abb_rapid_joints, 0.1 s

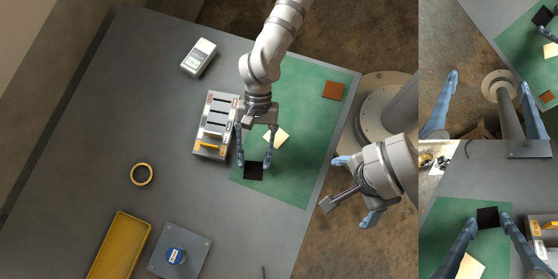R joints 51 8 -63 57 84 -50 -20, 668 99 20, 31 64 -71, 90 -43 0, 48. L joints 60 49 -62 106 116 -124 95, 504 260 155, 0 0 -100, 0 -100 0, 124. Camera 724 305 962, 4 -31 -95, -94 31 -14
T_ROB_R: MoveAbsJ [50.9,7.8,-63.2,57.1,83.5,-50.3,-20.1], vmax, fine, tool0;
T_ROB_R: g_MoveTo 47.8;
T_ROB_L: MoveAbsJ [60.2,48.7,-61.7,106.3,116.1,-124.2,94.7], vmax, fine, tool0;
T_ROB_L: g_MoveTo 124.0;

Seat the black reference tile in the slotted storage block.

T_ROB_R: MoveAbsJ [50.7,7.6,-63.2,56.4,83.4,-49.8,-20.8], vmax, fine, tool0;
T_ROB_R: g_MoveTo 42.7;
T_ROB_L: MoveAbsJ [60.2,48.7,-61.7,106.2,116.1,-124.1,94.6], vmax, fine, tool0;
